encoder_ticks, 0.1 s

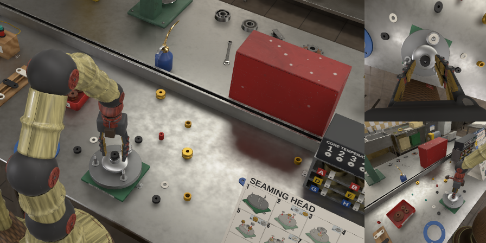R joints -25 -5 34 115 0 35 168, 398 173 127, 0 0 -100, 59 -80 0, 57. Torso joints 268. Base. Camera -287 -689 1467, 52 44 -73, 68 -73 5
1764,1994,2433,3359,2052,2451,3963,57,268,0,0,2048

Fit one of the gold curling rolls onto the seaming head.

1763,1990,2427,3359,2051,2462,3953,57,268,0,0,2048
